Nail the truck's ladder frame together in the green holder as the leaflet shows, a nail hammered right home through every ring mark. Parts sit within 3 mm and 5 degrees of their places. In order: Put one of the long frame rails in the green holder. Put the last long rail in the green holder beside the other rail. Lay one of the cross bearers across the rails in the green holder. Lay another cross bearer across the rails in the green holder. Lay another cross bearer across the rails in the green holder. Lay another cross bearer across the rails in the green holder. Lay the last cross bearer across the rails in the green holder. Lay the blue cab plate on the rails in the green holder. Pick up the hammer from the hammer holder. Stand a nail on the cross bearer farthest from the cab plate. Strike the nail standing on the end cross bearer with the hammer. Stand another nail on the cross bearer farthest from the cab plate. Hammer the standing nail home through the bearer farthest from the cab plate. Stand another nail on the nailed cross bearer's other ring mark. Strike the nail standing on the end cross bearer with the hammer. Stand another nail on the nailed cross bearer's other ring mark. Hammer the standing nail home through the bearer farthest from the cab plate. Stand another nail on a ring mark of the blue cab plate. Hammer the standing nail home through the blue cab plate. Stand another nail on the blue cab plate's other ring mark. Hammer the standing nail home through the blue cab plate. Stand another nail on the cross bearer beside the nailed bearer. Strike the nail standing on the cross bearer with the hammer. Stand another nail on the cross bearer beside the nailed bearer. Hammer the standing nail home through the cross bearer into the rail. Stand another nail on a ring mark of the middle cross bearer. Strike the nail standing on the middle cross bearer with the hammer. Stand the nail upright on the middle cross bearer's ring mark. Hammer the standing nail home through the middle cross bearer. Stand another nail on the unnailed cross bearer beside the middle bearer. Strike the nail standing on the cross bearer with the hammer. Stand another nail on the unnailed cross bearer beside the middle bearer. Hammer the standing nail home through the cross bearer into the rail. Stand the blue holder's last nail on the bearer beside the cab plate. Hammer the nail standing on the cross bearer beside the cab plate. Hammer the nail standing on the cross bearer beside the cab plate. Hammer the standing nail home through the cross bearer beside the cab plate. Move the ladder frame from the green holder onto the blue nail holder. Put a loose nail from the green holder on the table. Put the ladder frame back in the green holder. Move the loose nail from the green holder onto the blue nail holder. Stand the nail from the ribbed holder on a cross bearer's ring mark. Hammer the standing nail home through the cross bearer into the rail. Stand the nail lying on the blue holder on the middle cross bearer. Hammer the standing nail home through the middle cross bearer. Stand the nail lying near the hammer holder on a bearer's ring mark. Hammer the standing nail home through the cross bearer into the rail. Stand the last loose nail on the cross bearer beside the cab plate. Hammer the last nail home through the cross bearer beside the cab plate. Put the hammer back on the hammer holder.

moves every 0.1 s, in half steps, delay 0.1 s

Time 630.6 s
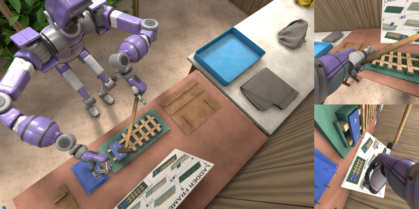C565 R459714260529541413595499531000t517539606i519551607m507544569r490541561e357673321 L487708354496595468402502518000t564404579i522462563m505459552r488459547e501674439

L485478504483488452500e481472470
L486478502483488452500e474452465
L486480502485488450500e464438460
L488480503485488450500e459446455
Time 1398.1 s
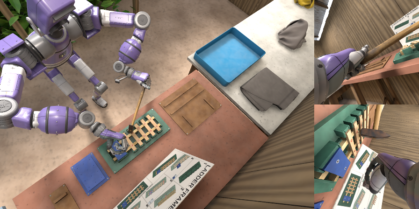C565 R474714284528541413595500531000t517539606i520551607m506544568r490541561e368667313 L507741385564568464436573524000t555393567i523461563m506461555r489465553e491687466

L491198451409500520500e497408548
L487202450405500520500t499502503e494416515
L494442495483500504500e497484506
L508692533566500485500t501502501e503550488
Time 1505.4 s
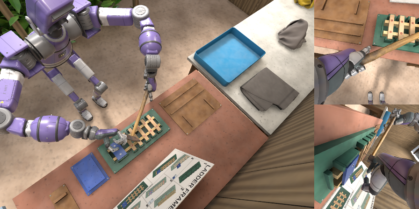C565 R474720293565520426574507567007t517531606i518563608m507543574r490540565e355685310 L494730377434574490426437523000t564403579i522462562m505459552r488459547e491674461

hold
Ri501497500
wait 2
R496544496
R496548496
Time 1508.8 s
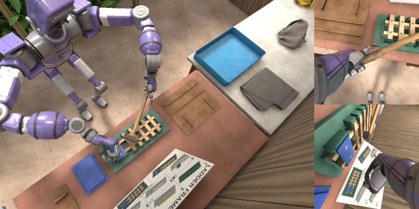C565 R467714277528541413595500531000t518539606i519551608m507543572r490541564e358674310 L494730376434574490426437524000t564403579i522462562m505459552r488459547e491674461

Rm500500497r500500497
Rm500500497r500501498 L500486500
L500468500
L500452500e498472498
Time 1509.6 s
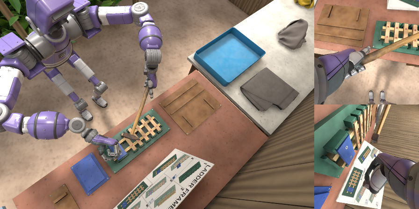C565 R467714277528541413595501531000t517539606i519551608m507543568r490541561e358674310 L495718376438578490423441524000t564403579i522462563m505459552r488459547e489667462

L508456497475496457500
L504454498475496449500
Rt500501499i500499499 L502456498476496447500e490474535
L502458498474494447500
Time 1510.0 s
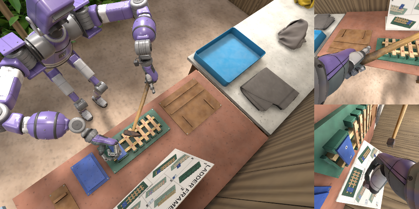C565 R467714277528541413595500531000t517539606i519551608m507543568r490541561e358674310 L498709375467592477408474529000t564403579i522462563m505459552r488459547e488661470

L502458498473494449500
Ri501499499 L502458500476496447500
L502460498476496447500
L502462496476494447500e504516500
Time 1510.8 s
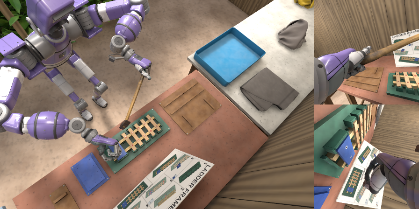C565 R467714277528541413595501531000t517539606i520551608m507543568r490541561e358674310 L502692373541576450419555518000t565404579i522462562m505459552r488459547e488663472

Rt501502499 L502476496481496470500
L498400484459496491500e497482492
L492278463418498515500e486446480
L490356479446500512500
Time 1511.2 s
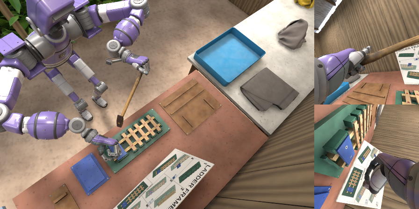C565 R467714277528541413595501531000t518539606i520551608m507543568r490541561e358674310 L502674370554555436429570500000t565404580i522463562m505459552r488459547e487659469

L502604520531500491500e507526511
L519794544595500474500e516570500
Re500504500 L520836553612500468500e520586466
L505656527552500486500
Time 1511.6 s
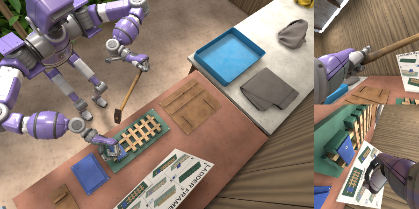C565 R467714277528541413595501531000t518539606i520551608m507543568r490541561e358674310 L504700375559566454435573521000t565404579i522463562m505459552r488459547e490669467

L491398487464500512500e494478519
L487360472429500522500
L491552487456500515500e508556485
L502656498e511584471
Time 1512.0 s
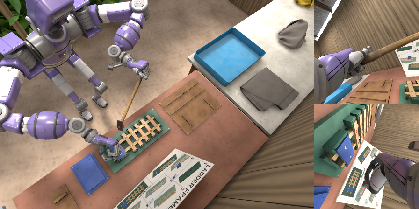C565 R466713277528540413595500531000t518539606i520551608m507543568r490541561e358674310 L502697373557561445433573511000t564402578i522463561m505459552r488459547e490672467

L500592500
L496514502
hold
hold
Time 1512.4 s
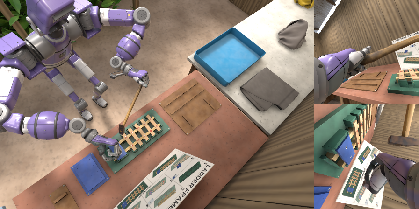C565 R466714277528541413595500531000t518539606i520551608m507543568r490541561e358674310 L503714373557561445432573511000t565404579i522463562m505459552r488459547e491678465

hold
hold
L500498500496500504500
hold
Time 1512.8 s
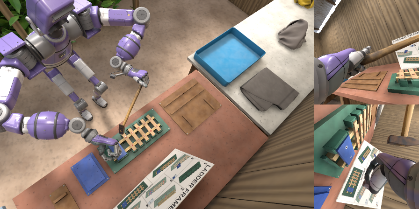C565 R467714277528541413595501531000t518539606i520551608m507543568r490541561e358674310 L503715373557561445432573511000t565404579i522463562m505459552r488459547e491678465

L500500500
hold
hold
L495362475448500516500e497464510
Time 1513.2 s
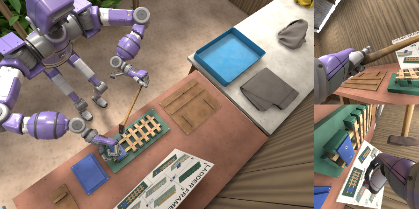C565 R467714277528541413595501531000t518539606i520551608m507543568r490541561e358674310 L503715373556562445432572511000t565404579i522463562m505459552r488459547e491678465

L488268460417498527500e496440504
L492436495475500507500t499500500e498488504
L508696533562500485500t501502501e505556492
Rt500502499 L521828551606500469500e505592458
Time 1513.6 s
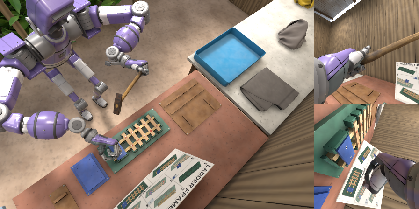C565 R466714277528541413595500531000t518539606i520551608m507543568r490541561e358674310 L502697369553552433427568495000t563402578i522463561m505459552r488459548e491676465

L513796550598500470500e499588436
L498560514519500496500e499520488
L488332479449500521500e501444544
L485202450411500526500e498406540
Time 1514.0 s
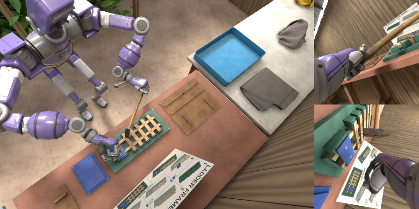C565 R467714277528541413595501531000t518539606i520551608m507543568r490541561e358674310 L504730375558566452433572517000t561400575i522462562m505459552r488460547e491681463

L483208452407500524500t499501502e494420515
L494442495481500506500t499500501e499486508
L510692533564502481500t501501502e503552492
L520828553610500468500e504590460
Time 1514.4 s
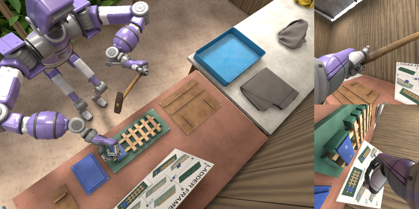C565 R466714277528541413595500531000t518539606i520551608m507543568r490541561e358674310 L502698369553552433426567494000t563402577i522462561m505459552r488459547e491677465

L515792550602502469500e497588435
L499552512519502496500e499516492
L488328477447500520500e501444544
L486194448406500528500e497408542
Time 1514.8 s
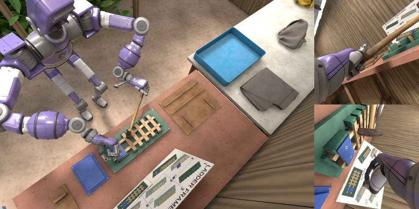C565 R467714277528541413595501531000t518539606i520551608m507543568r490541561e358674310 L504731375559566453433572519000t563401577i522462563m505459552r488460547e491681463

L481206452405502526500e494420519
L494442495481502506500e497486508
L512696534564500481500e505550492
L520832553610500470500e505592458
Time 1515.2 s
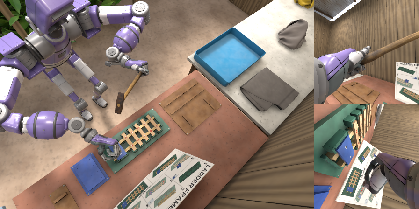C565 R466714277528541413595500531000t518539606i520551608m507543568r490541561e358674310 L502698369553553433427568495000t564402578i522462562m505459552r488459547e491677465

L513790548598502468500e497590435
L498558514519500494500e499520488
L490354485456500517500e501450542
L492340479458500514500t505508508
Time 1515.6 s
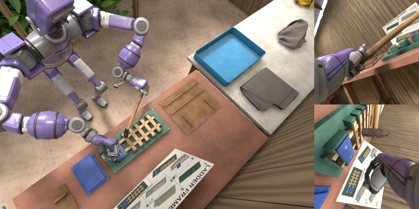C565 R467714277528541413595501531000t518539606i520551608m507543568r490541561e358674310 L504732375559566453434572518000t563400575i522462562m505459552r488460548e491682463

L493424489
hold
L502496498
hold
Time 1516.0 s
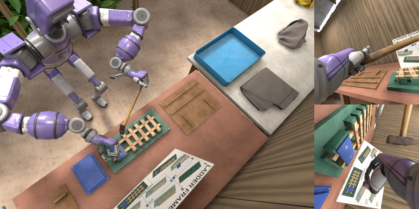C565 R467714277528541413595501531000t518539606i520551608m507543568r490541561e358674310 L503716373557562445431572510000t563403579i522463562m505459552r488459547e491679464

hold
L498496502
L498496500494500503500
L498496500
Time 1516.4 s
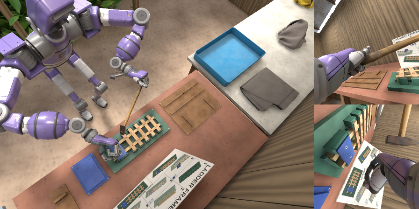C565 R467714277528541413595501531000t518539606i520551608m507543568r490541561e358674310 L503716373557562445431572510000t563403579i522463562m505459552r488459547e491679464

hold
Ri500499499
hold
L497424488471500509500e499480510
L492292465425502522500e495448511
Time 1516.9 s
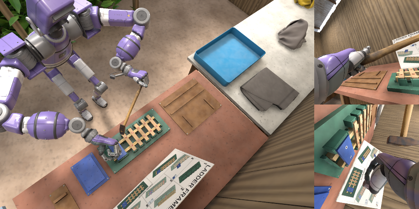C565 R467714277528541413595501531000t518539606i520551607m507543568r490541561e358674310 L503715372556561444431571509000t563403579i522463562m505459552r488459547e491677465

L491338475442502518500
L500582518525500495500e502522500
L516780542591500474500e505574472
L518836552612502468500e499598436
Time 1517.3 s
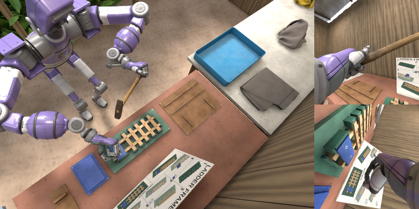C565 R466714277528541413595500531000t518539606i520551607m507543568r490541561e358674310 L502707371555558439429570503000t564403578i522463562m505459552r488459547e491679464

L506692535564502481500e497560455
Ri500498499 L492426495477500510500e501476526
L484250460425500526500e501422550
L482170444398500529500e497402532
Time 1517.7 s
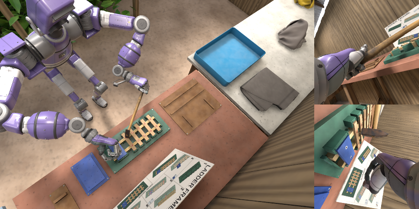C565 R467714277528541413595501531000t518539606i520551607m507543568r490541561e358674310 L504724374557564448431571513000t563402577i522463563m505459552r488459547e491679464

L487304470438502515500t498500501e496444516
L502582518529502491500t500501501e502524504
L517778544594500472500t502502502e506576479
L520838555614500466500t502502502e501598438
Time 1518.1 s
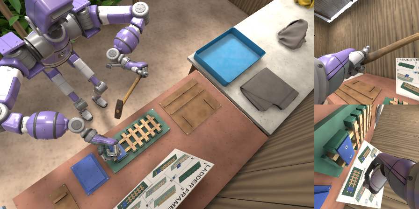C565 R466714277528541413595500531000t518539606i519551607m507543568r490541561e358674310 L502708371554558439429570503000t563403578i522463562m505459552r488459547e491680464

L506682533560502480500
L490432495479500510500e500478520
L488252462427498526500e501420548
L484176446400500529500e495408528
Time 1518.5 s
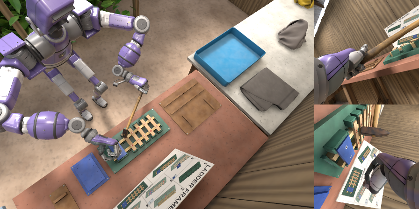C565 R467714277528541413595501531000t518539606i519551607m507543568r490541561e358674310 L503724374557564448432572514000t563402577i522464563m505459552r488459548e491679464

L487306472t498500501
L502584518529500491500t500501501e502520500
L517776544594500472500t502503502e505572476
L518834552612500466500e501596438
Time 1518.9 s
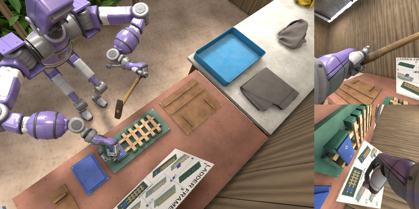C565 R466714277528541413595500531000t518539606i519551607m507543568r490541561e358674310 L502709371555558439429570503000t563403578i522463562m505459552r488459547e491680464

L506686533562502483500
L492426495477500510500e501472524
L488250462427500526500e500420552
L484172444400500529500e497408532
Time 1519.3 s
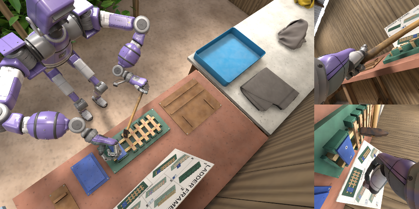C565 R467714277528541413595501531000t518539606i519551607m507543568r490541561e358674310 L503725374557564448432572513000t563402577i522463563m505459552r488459547e491680464

L487304470438500517500t497499501e496446514
L502582518527500491500t500500501e502516500
L517776544592500472500t501502503e505570474
L518834554612500466500e501598438
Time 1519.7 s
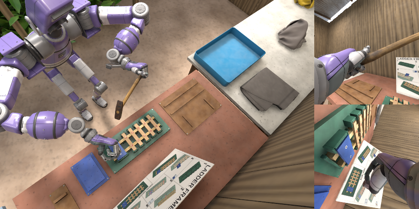C565 R466714277528541413595500531000t518539606i519551607m507543568r490541561e358674310 L502709371554558439429570503000t564403578i522463562m505459552r488459547e491679463

L506686535564502481500e497558457
L492432495479500510500e501480526
L486250460425500526500e501424550
L484172444398502529500e496406534
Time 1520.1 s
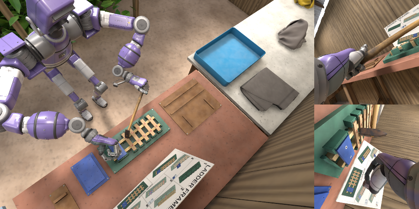C565 R467714277528541413595501531000t518539606i519551607m507543568r490541561e358674310 L503725374557564449432572513000t563402577i522463563m505459552r488459547e491680464

L487302470436502517500t498500501
Ri500499499 L502580518527500493500t501501501e502520502
L517778544594500472500e505574476
L518838554614502466500e499596436
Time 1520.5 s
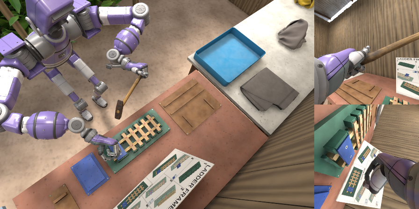C565 R466714277528541413595500531000t518539606i519551607m507543568r490541561e358674310 L502709371554558439429570503000t563403578i522463562m505459552r488459547e491680463

L506684535562502481500e497556457
L492424495477500510500e501474526
L486250462425500526500e501418550
L482174444400500529500e497404532
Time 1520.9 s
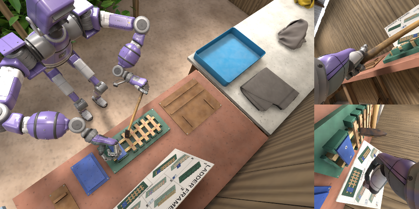C565 R467714277528541413595501531000t518539606i519551607m507543568r490541561e358674310 L503726374557564449432572514000t563402578i522463563m505459552r488459547e491680464

L487300470436502517500t498500501e494450513
L504580519527500491500t501501501e502524502
L519778544594500472500e505572474
L518834552612500466500e499596436
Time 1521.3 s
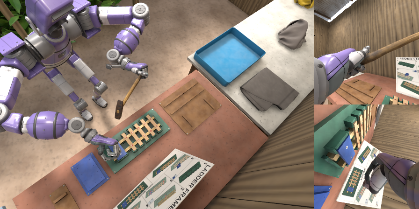C565 R466714277528541413595500531000t518539606i519551607m507543568r490541561e358674310 L502710371555558440429570503000t563403578i522463562m505459552r488459547e491680463

L504684533562502481500
L490426495477500510500e501476524
L488324477450500519500t508510510e503438545
L492376483469502509500
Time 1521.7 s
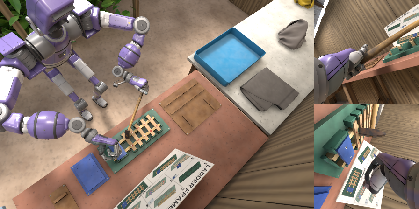C565 R467714277528541413595501531000t518539606i519551607m507543568r490541561e358674310 L503727374558564449432572514000t563402577i522463563m505459552r488459547e491681463

Lt500501501
Ri500498499 L502498500t502502502
hold
hold
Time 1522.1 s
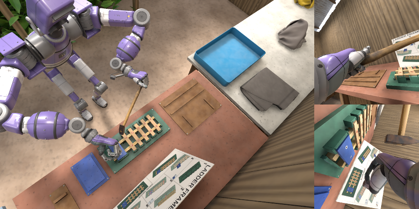C565 R467714277528541413595501531000t518539606i519551607m507543568r490541561e358674310 L503718373556562445431572511000t564403579i522463562m505459552r488459547e491680464

L492360477450500515500e498464514
L488270460417500525500e497444512
L493434493473500507500t499500500e499488508
L508700533564500485500e503554488
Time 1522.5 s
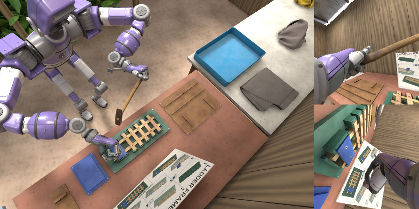C565 R466714277528541413595500531000t518539606i519551607m507543568r490541561e358674310 L501689367552545427426566488000t564402578i522463561m505459552r488459548e490673466

L521826551608500472500t501503502e501590452
L515798550600500471500e497592435
L498558514519502494500e499518490
L488332479447500520500e503444547
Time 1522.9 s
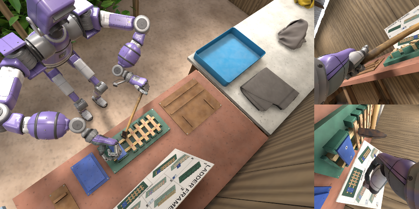C565 R467714277528541413595500531000t518539606i519551607m507543568r490541561e358674310 L504743377561568460437573527000t553393568i523461563m506461555r489465552e491687460

L485202450410500528500e499406544
L483208452409500524500t500501502e496420520
L494436495481500506500t500500501e499482510
L510694533566500481500t501501502e503550488
